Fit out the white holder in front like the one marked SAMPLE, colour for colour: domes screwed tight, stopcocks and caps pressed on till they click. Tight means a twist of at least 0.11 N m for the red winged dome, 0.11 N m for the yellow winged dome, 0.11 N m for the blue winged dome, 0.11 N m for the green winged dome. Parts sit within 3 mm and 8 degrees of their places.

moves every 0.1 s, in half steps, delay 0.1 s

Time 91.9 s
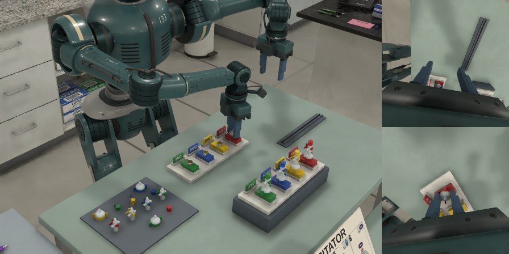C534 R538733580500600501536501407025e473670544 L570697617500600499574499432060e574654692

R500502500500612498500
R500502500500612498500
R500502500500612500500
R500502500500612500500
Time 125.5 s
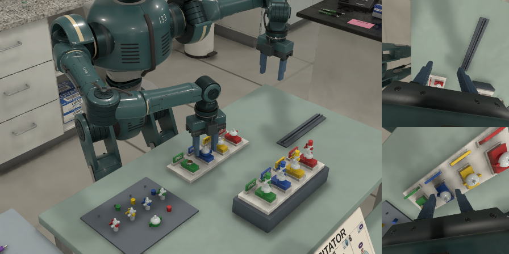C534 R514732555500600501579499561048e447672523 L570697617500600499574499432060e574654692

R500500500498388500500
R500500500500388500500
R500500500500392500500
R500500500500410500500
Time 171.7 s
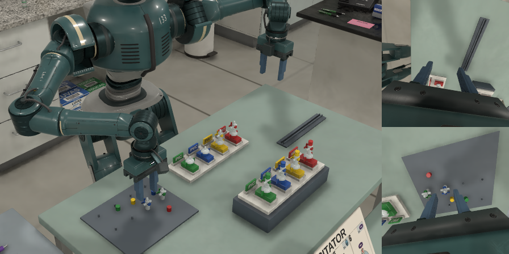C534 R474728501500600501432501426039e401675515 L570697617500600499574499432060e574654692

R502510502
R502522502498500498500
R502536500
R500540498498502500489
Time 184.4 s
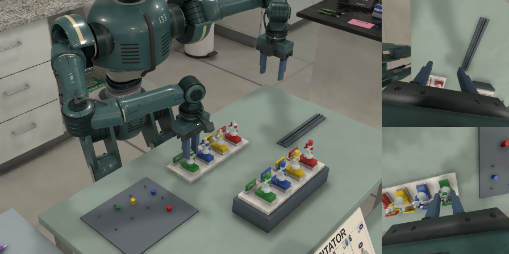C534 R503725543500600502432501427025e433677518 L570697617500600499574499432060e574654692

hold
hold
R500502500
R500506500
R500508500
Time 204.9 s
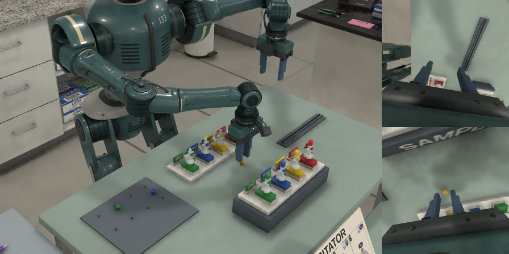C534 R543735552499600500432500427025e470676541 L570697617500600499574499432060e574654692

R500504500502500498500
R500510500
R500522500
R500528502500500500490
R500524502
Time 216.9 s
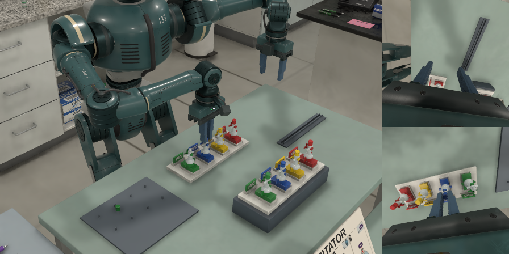C534 R515721555501600500432501427012e448674523 L570697617500600499574499432060e574654692

hold
R500502500
R500492500
R500490500
hold
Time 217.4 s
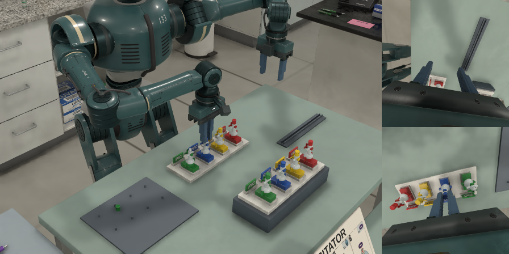C534 R515720555500600500432500427012e448674523 L570697617500600499574499432060e574654692

hold
hold
R500504500
R500506500
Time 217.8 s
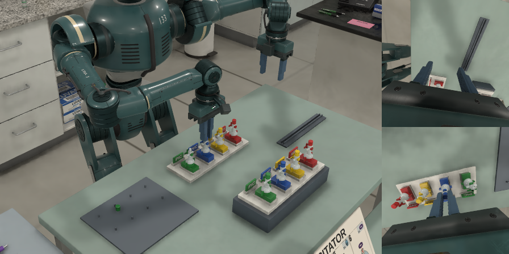C534 R515720555500600500432500427012e448673523 L570697617500600499574499432060e574654692

R500508500
R500504500500500500515
R500502500500500500512
hold
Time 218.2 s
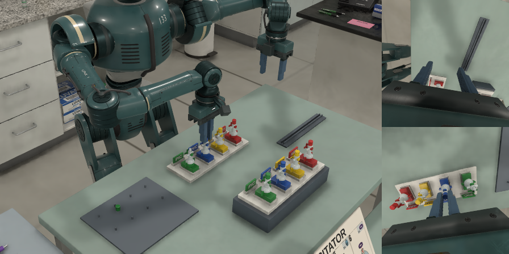C534 R515721555500600500432500427017e448674523 L570697617500600499574499432060e574654692

hold
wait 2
R500490500
R498480496
R487476487
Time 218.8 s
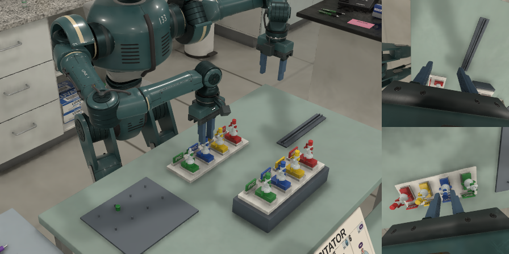C534 R515720555500600500432500427024e448673523 L570697617500600499574499432060e574654692

R471482473
R449490451
R429496432
R416500422
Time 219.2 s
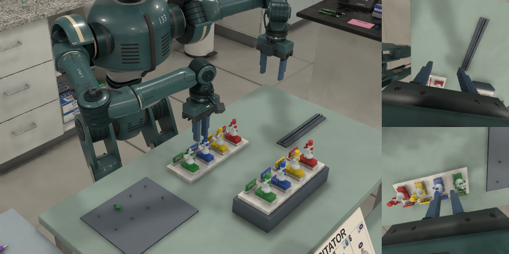C534 R507716547500600500432501427024e436672518 L570697617500600499574499432060e574654692

R412500418
R412500418500500502500
R414502418
R414502418
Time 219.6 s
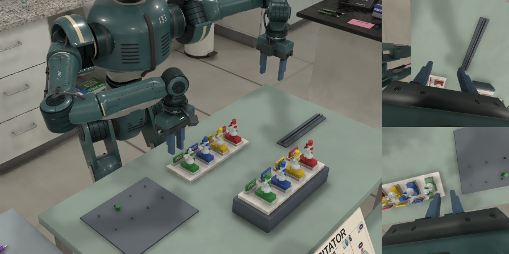C534 R488716531500600501432501427024e413672514 L570697617500600499574499432060e574654692

R412502418
R412510418
R414524420500500502500
R418542423e421500520
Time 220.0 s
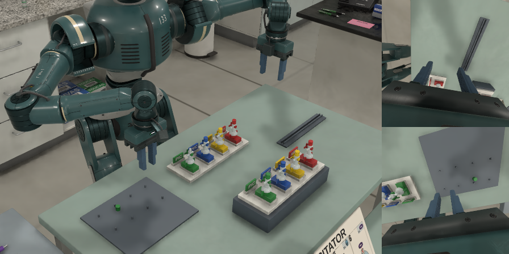C534 R469718513500600501432501427024e393671516 L570697617500600499574499432060e574654692

R427556429e434504520
R447558449e459506514
R469552471
R487536485500500500500
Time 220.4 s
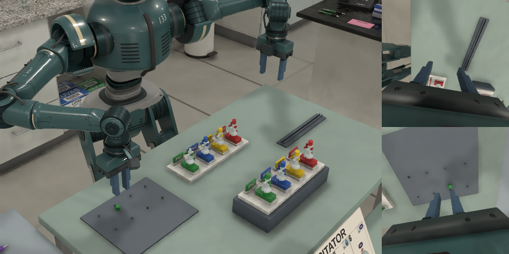C534 R456729501500600501432501427024e383673519 L570697617500600499574499432060e574654692

R495526494
R500516500
R500508502
hold
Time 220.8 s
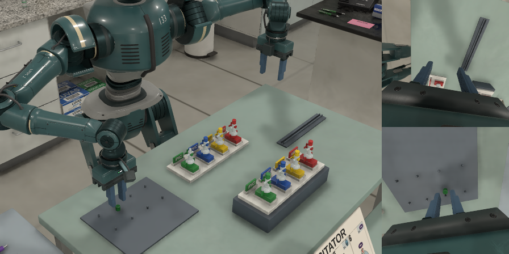C534 R454734500500600501432501427024e383674519 L570697617500600499574499432060e574654692

R500500500
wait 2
R502504500
R502508500
R500518500
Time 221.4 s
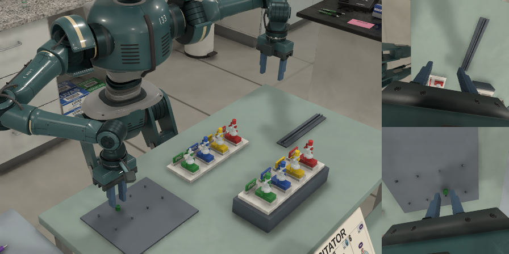C534 R455735500500600501432501427024e383674519 L570697617500600499574499432060e574654692

R500526498500500498491
R500524498
R500514500
hold
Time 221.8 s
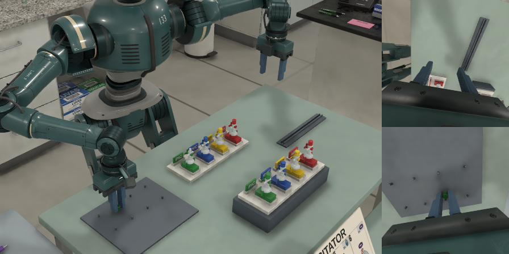C534 R455739499501600501432501427015e383676520 L570697617500600499574499432060e574654692

hold
R500500500500500500496
hold
R500500500500500500497
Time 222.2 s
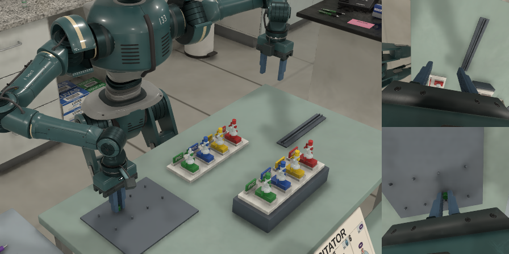C534 R455739500501600501432501427012e383676520 L570697617500600499574499432060e574654692

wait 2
R500484502500500500494
R505462506500500500494
R524422520500500500494
R544394540
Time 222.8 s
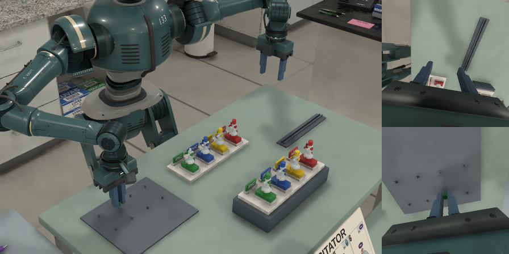C534 R457731501501600501432501427012e384673519 L570697617500600499574499432060e574654692

R566394562
R581418575
R590452582
R592482584
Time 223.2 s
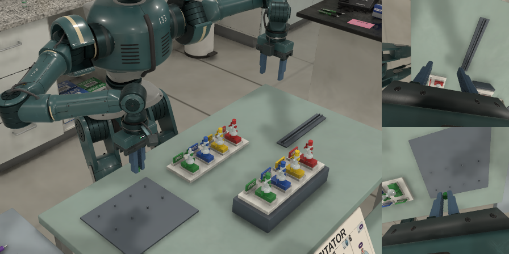C534 R473713516500600501432501427012e399670514 L570697617500600499574499432060e574654692

R590498584
R590500582
R588500580e603498508
R583502574e594496513
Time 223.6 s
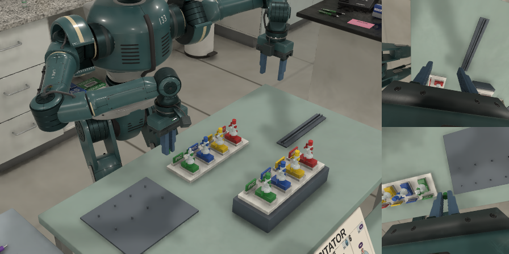C534 R493713533500600501432501427012e422670514 L570697617500600499574499432060e574654692

R566502560
R544504542
R524508522
R509512507
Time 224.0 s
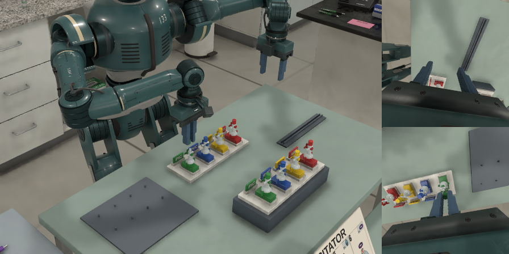C534 R503714542500600501432501427012e434670517 L570697617500600499574499432060e574654692

R502512500
R500508500
R500506500
hold
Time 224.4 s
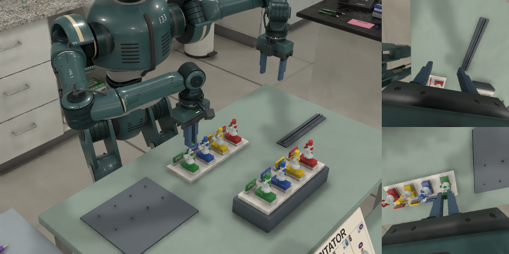C534 R503716543500600501432501427012e434671517 L570697617500600499574499432060e574654692

hold
hold
R500508500
R498514500
R498518498
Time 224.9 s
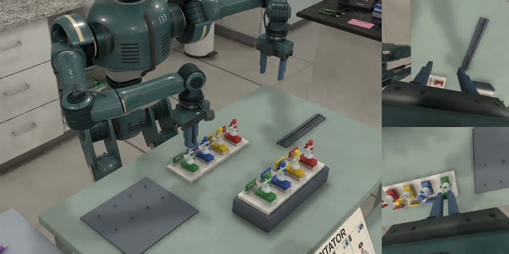C534 R503718543500600501432501427012e434672517 L570697617500600499574499432060e574654692

R500518500
R502518500
R502518500
R500514500
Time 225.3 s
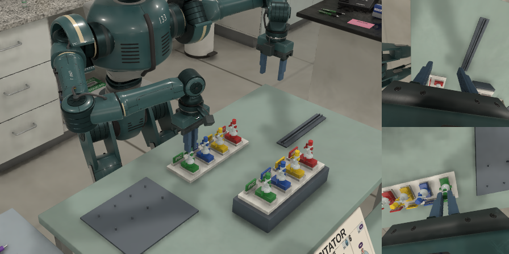C534 R503721542500600501432501427012e433673517 L570697617500600499574499432060e574654692

R500516500
hold
hold
R500504500
R498494500
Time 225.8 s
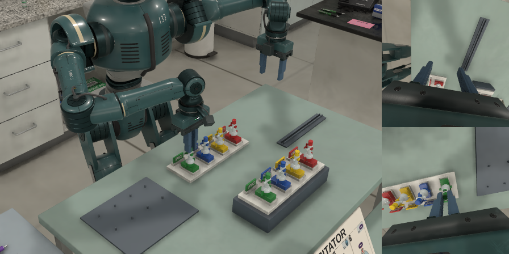C534 R503721543500600501432501427012e433674517 L570697617500600499574499432060e574654692

R500492500
R500492500
hold
R500498500
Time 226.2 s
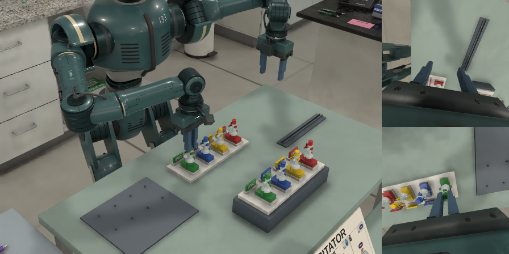C534 R503720543500600501432501427012e433673517 L570697617500600499574499432060e574654692

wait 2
R500504500
R500506500
R500508500
R500504500500500500515
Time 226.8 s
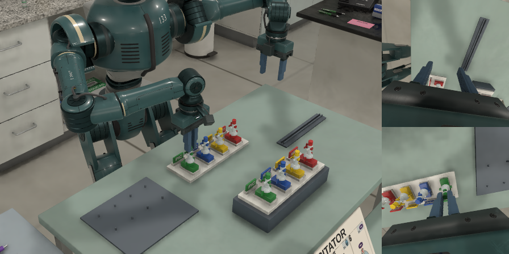C534 R503720543500600501432501427012e433673517 L570697617500600499574499432060e574654692

R500502500500500500512
hold
hold
hold
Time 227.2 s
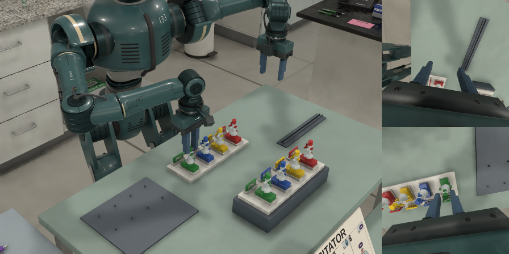C534 R503721543500600501432501427024e433674517 L570697617500600499574499432060e574654692

hold
R498484498
R492462497500500500536
R467426487e471454487
R438400478e442426479
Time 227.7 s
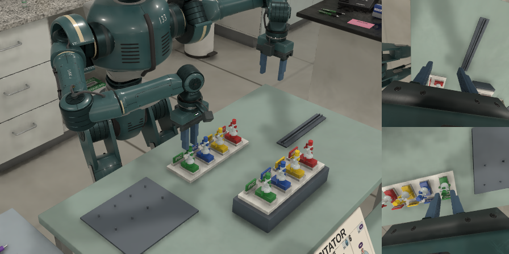C534 R500713541500600501432501427033e431669516 L571697617500600499574499432060e574654692

R408408465498500500500e410428480
R387438456e380442487
R377470451
R373492450
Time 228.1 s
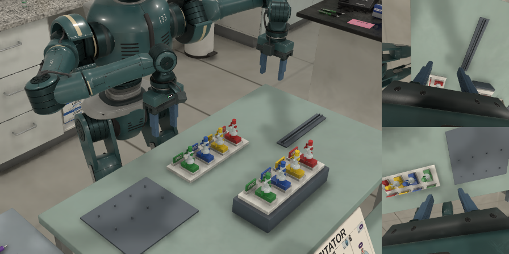C534 R479699533501600500432501427060e407657513 L570697617500600499574499432060e574654692

R373500452
R373502452
R373502452
R377502451500500504500
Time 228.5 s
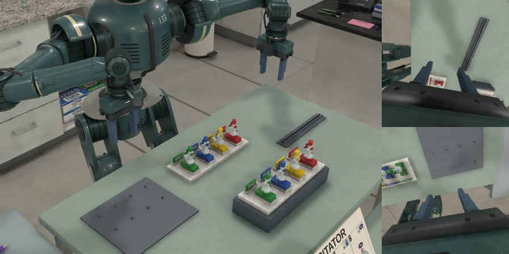C534 R452698523501600501432501427060e378660521 L570697617500600499574499432060e574654692

R389502456
R408500465
R438500478
R467500487
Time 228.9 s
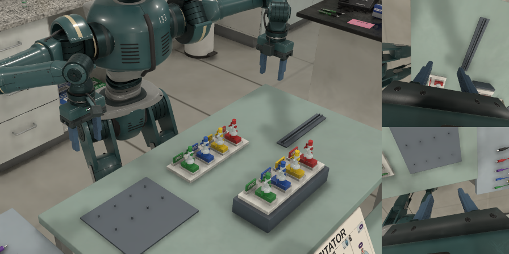C534 R432699516500600501432501427060e361661531 L570697617500600499574499432060e574654692

hold
R498500498
hold
hold
hold
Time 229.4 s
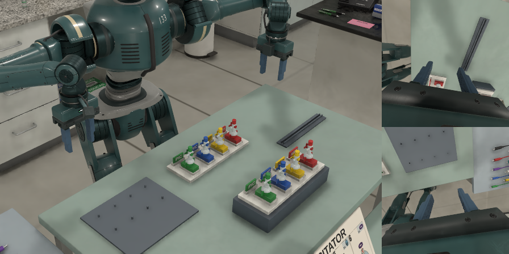C534 R431699515500600501432500427060e360661532 L570697617500600499574499432060e574654692

R500500500502500500500
hold
hold
hold
hold
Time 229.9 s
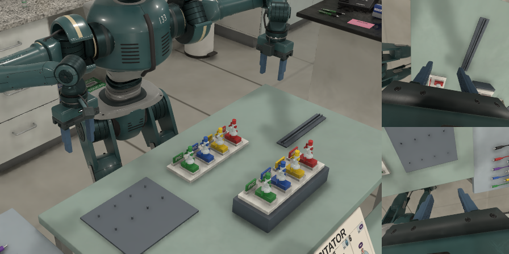C534 R431699515500600501432501427060e360661532 L570697617500600499574499432060e574654692

hold
hold
hold
hold
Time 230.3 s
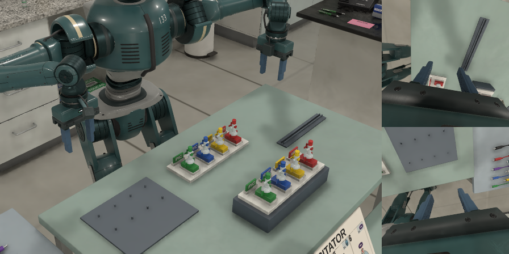C534 R431699515500600501432501427060e360661532 L570697617500600499574499432060e574654692

hold
hold
hold
hold
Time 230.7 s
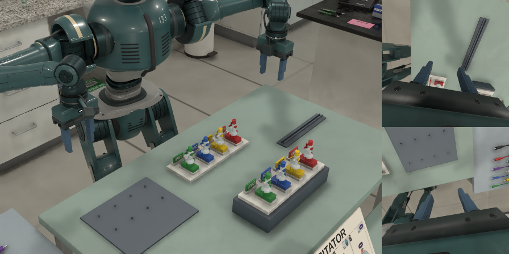C534 R431699515500600501432501427060e360661532 L570697617500600499574499432060e574654692

done
